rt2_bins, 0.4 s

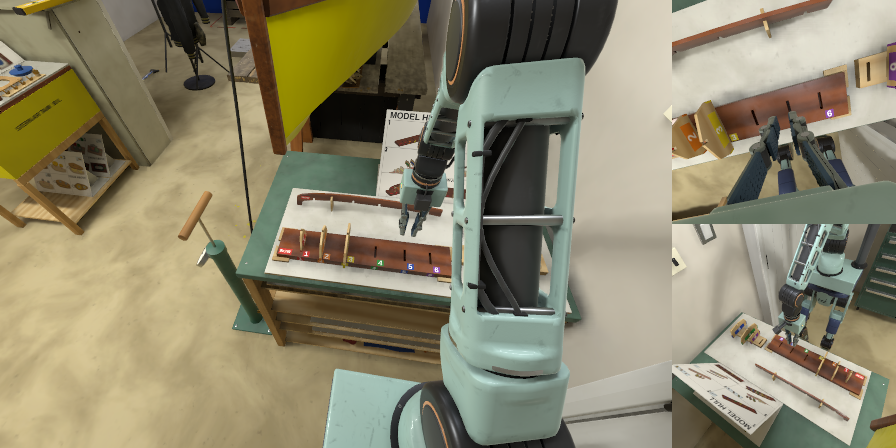R 499 23 150, 0 0 -100, 1 -100 0, 18. Base. Head 9 52. Camera -5 146 772, 61 10 -78, 15 -99 0

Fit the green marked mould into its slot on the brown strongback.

0 135 52 128 128 128 128 222 128 128 128 128 128
